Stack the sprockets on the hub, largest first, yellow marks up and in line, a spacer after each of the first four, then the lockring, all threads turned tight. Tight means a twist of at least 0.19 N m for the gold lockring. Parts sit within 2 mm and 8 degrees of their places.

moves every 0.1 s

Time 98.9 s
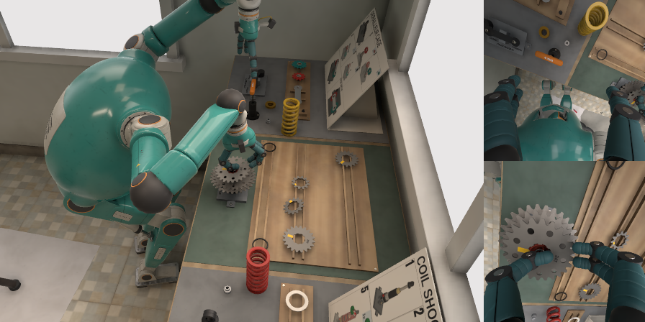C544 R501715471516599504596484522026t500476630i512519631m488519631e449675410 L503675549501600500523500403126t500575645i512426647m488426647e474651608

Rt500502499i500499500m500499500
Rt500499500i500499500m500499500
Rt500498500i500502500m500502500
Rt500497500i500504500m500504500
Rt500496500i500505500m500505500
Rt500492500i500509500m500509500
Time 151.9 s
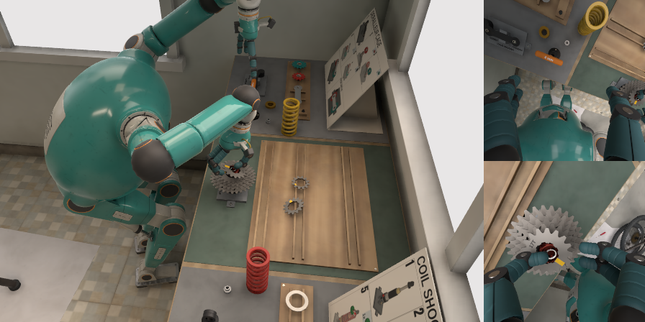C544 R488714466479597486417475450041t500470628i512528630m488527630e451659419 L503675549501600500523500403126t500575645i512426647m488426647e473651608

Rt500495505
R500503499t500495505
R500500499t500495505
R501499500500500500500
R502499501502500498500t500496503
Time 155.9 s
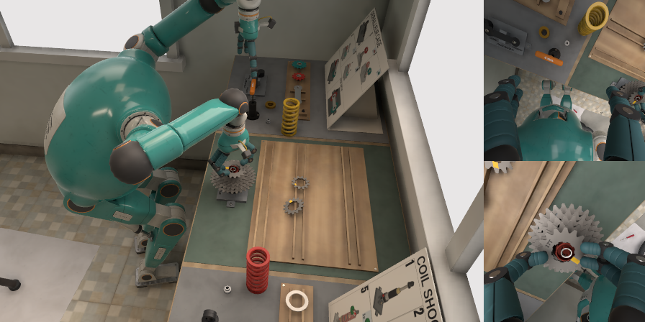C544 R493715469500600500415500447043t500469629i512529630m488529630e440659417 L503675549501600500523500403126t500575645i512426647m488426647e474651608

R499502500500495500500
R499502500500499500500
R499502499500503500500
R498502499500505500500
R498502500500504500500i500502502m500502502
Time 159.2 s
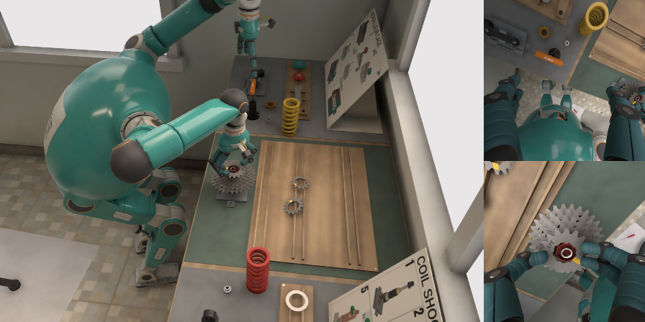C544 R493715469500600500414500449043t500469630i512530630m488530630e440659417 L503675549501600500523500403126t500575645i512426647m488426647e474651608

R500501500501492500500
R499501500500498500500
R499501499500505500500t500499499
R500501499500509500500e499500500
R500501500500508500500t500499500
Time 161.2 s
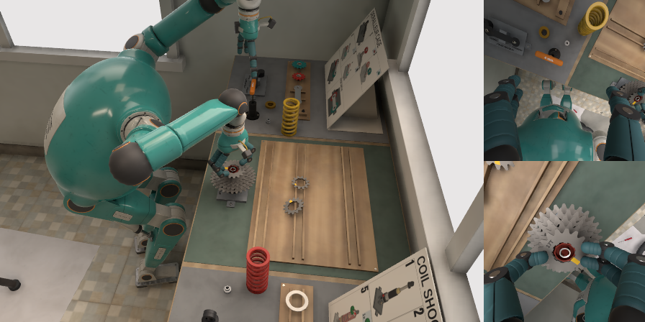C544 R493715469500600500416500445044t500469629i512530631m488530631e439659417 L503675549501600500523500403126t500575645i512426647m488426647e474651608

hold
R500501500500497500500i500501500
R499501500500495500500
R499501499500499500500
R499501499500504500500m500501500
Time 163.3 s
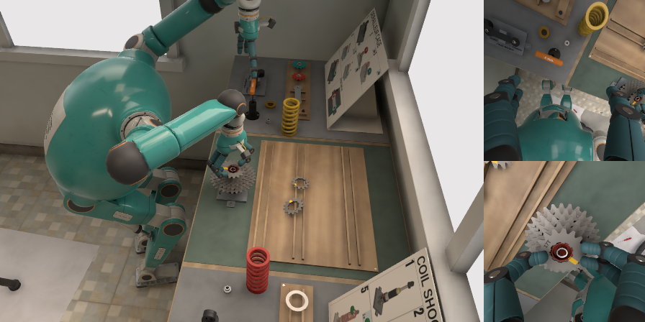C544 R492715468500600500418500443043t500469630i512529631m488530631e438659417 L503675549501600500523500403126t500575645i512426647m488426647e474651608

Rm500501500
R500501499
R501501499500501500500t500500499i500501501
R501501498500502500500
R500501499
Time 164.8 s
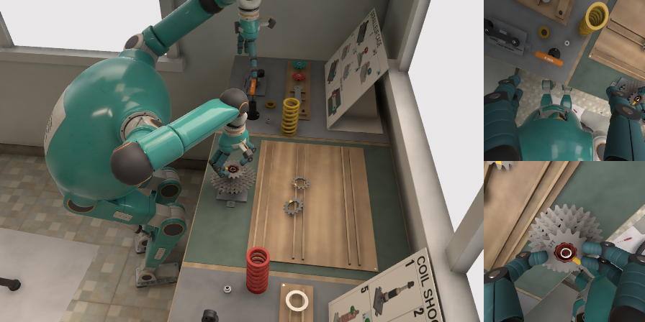C544 R493715469500600500417500444045t500469630i512531631m488530631e440659417 L503675549501600500523500403126t500575645i512426647m488426647e473651608

R500502500500503500500
R499502500500507500500m500500499
Ri500499500
R500501500500498500500
R500501500500493500500
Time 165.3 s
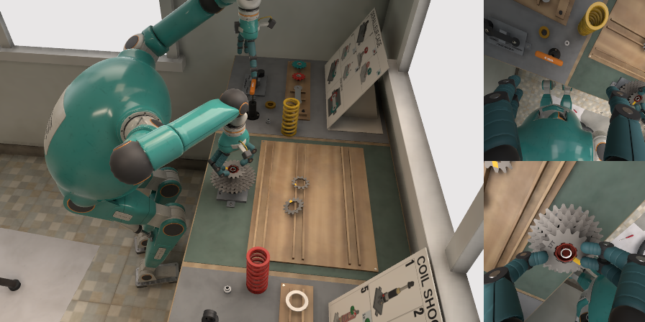C544 R493715469500600500416500446044t500469630i512530630m488530630e440659417 L503675549501600500523500403126t500575645i512426647m488426647e474651608

R500501500500491499500
Rm500500501
R499501500500502500500
R499501499500507500500
R499501500500509500500i500501500
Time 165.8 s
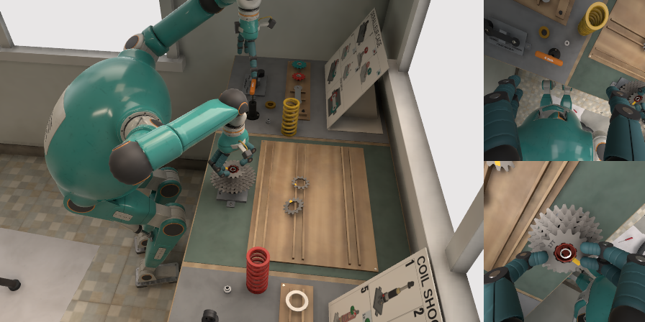C544 R493715469500600500416500446043t500469629i512529630m488529630e439659417 L503675549501600500523500403126t500575645i512426647m488426647e474651608

hold
R500501500500498500500m500501501
R500501500500493500500
R500501500500491500500i500501501
hold
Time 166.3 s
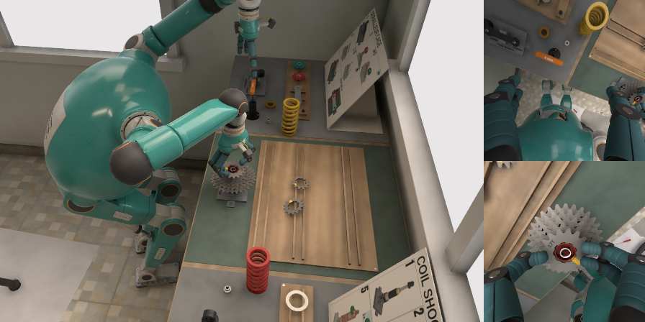C544 R493715469500600500419500441044t500469629i512530630m488530630e440659417 L503675549501600500523500403126t500575645i512426647m488426647e474651608

R499501499500502500500
R499501499500508500500
R499501500500509500500e498500500
hold
R500500500501498500500i500499499
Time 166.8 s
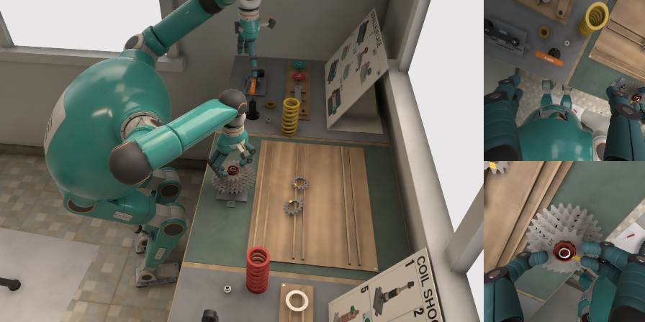C544 R493716469500600500414500449044t500469629i512531631m488530631e439659417 L503675549501600500523500403126t500575645i512426647m488426647e474651608

R500500500500495500500m500500499
hold
R500500500500499500500
hold
hold
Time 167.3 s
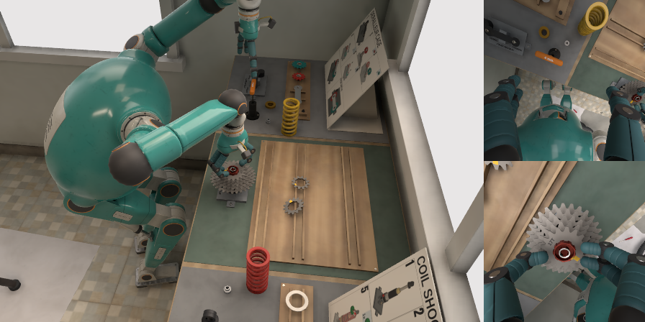C544 R493716469500600500416500445044t500469629i512530630m488530630e439659417 L503675549501600500523500403126t500575645i512426647m488426647e473651608

R500493500t500495504i500508508m500508508
R503487499500498500500t500492508m500507508
R515490494499492497500m500506506
R528497487498485493500i500502502
R539505483498479491500
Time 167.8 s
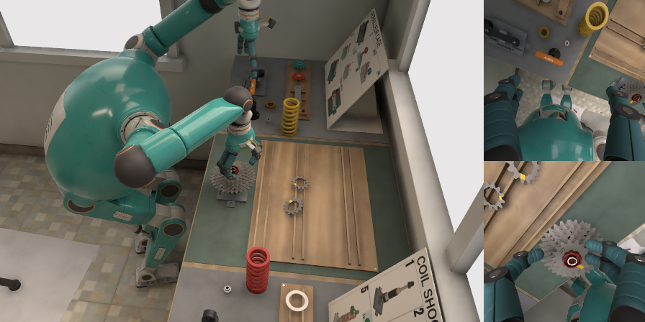C544 R501712465507600499426504433060t500461638i512538638m488538638e442661416 L503675549501600500523500403126t500575645i512426647m488426647e473651608

R544510481497475489500
R545515481495474489500
R545517481493475489500
R545519481493475489500
R543519482492476489500
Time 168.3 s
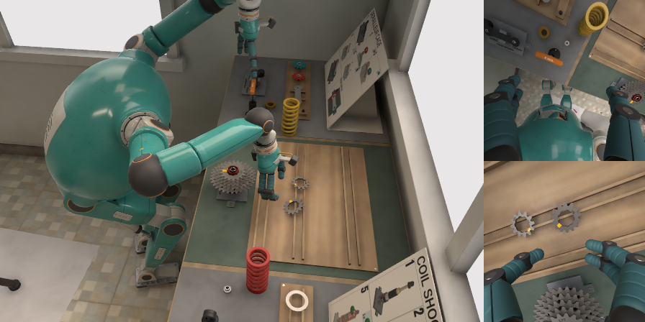C544 R526720455526596496466506406060t500461637i512538638m488538638e448666415 L503675549501600500523500403126t500575645i512426647m488426647e473651608

R536516484492480490500
R529514488494484492500
R519511492496490495500
R509510496498495497500
R503507499499498498500
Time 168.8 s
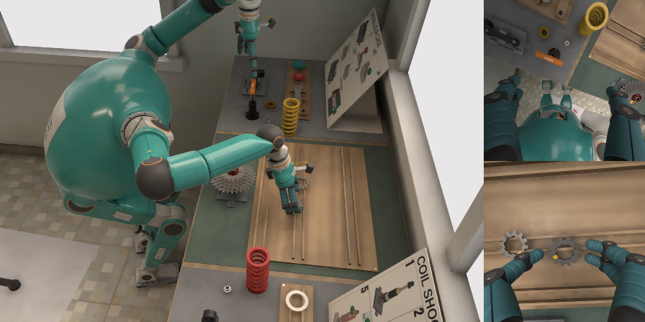C544 R537727450537593495487500401060t500461637i512538638m488538638e452668414 L503675549501600500523500403126t500575645i512426647m488426647e473651608

R500504500
hold
R500501500
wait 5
Rt500505495i500491492m500491492
Rt500512492i500488492m500488492
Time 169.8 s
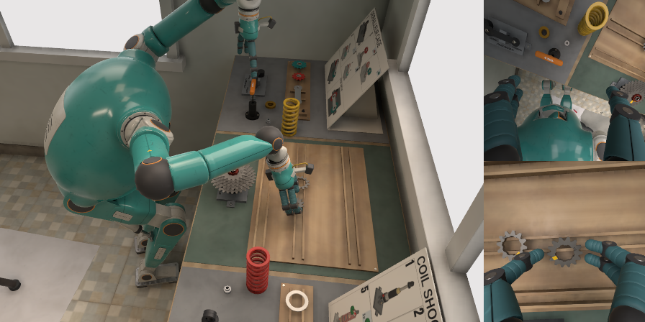C544 R537728450537593495487500401056t500463636i512535637m488536637e452668414 L503675549501600500523500403126t500575645i512426647m488426647e474651608

Ri500489494m500489494
Ri500491498m500491498
Rt500503499m500495500
Rt500502500i500495500m500495500
Rt500503500i500495500m500495500
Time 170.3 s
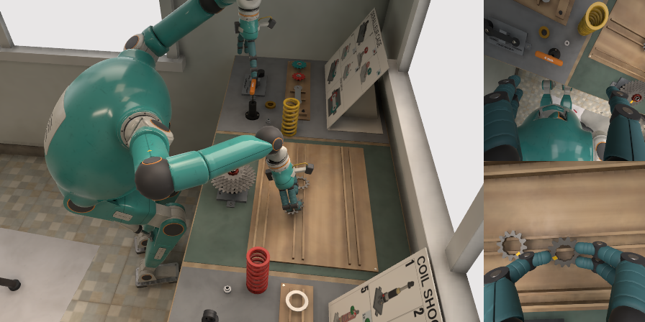C544 R537727450537593495487500401031t500474629i512522631m488522631e452668414 L503675549501600500523500403126t500575645i512426647m488426647e474651608

Rt500505500i500498500m500498500
Rt500504499i500500499m500500499
Rt500502500i500498500m500498500
Rt500504500
Rt500501500i500498500m500498500
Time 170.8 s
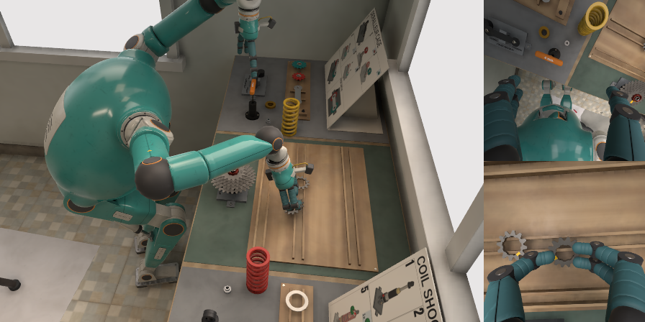C544 R537727450537593495487500401023t500479629i512518631m488519631e452668414 L503675549501600500523500403126t500575645i512426647m488426647e474651608

Rt500505498i500496498m500496498
Rt500500499i500499500m500499500
R499501498499500500500t500503499i500497499m500497499
R497503496497501500500t500499501i500500501m500500501
R495504494496501500500t500500502i500501501m500501501
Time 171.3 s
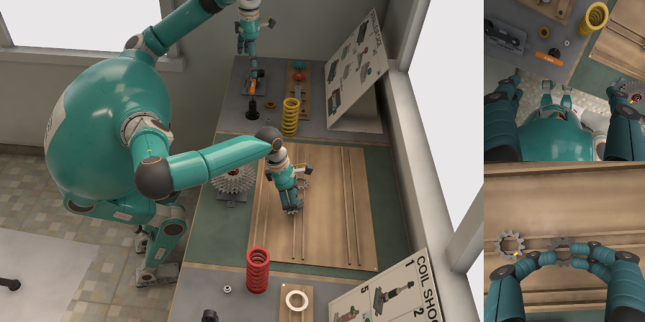C544 R537728449537593493486498401016t500482628i512515630m488516630e452668414 L503675549501600500523500403126t500575645i512426647m488426647e474651608

R494504492495501500500t500500501i500502501
R495505491495501500500
R496507492495501500500
R498508495
R501509498
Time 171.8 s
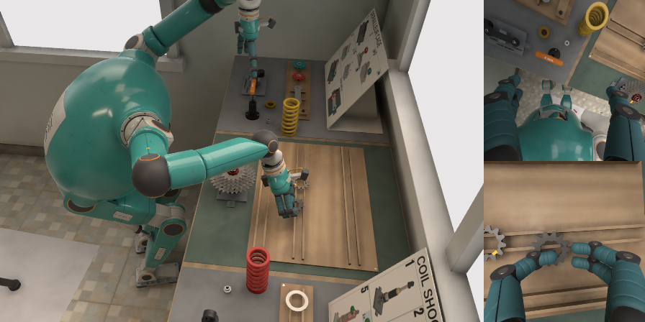C544 R534731445537592485485490402018t500482629i512517631m488517631e450666415 L503675549501600500523500403126t500575645i512426647m488426647e474651608

R504509499
R504509499
R502507499
hold
Rt500499501
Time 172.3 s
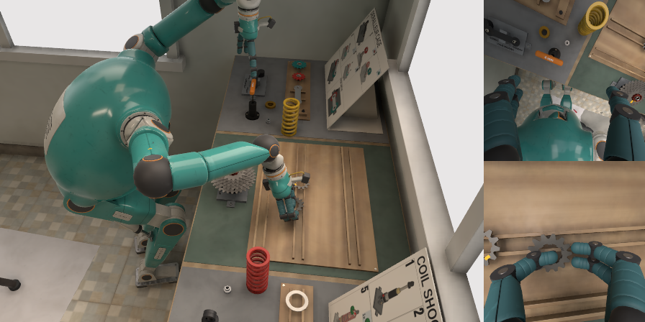C544 R536734445538592486485491402018t500482629i512517631m488517631e451667415 L503675549501600500523500403126t500575645i512426647m488426647e473651608

hold
hold
Rt500505501i500495500m500495500
hold
Ri500495500m500495500
Rt500504500i500500499m500500499
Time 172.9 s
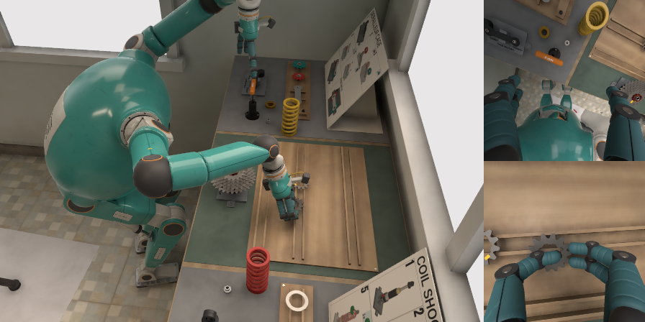C544 R536734444538592486485491402009t500487629i512513631m488513631e451667415 L503675549501600500523500403126t500575645i512426647m488426647e474651608

Rt500503500
Rt500503500i500501500m500501500
R501502500t500499500i500499500m500499500
Rt500501498i500496499m500496499
Rt500504497i500494497m500494497
Rt500505497i500494497m500494497
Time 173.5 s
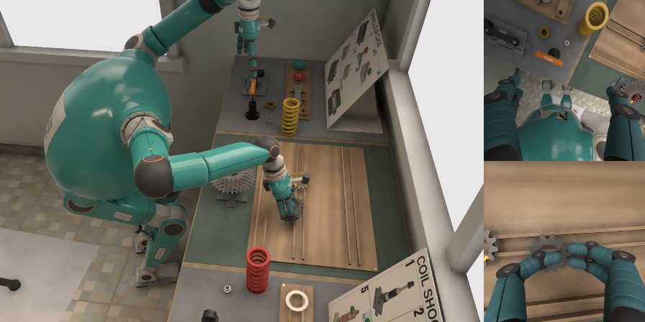C544 R536735444537592485485490402006t500489628i512512630m488512630e452667415 L503675549501600500523500403126t500575645i512426647m488426647e474651608

R500502500499500502500t500506497
R498502500500500505500
R496503501500501508500i500494498
R493503501501501511500
R492504501501501513500
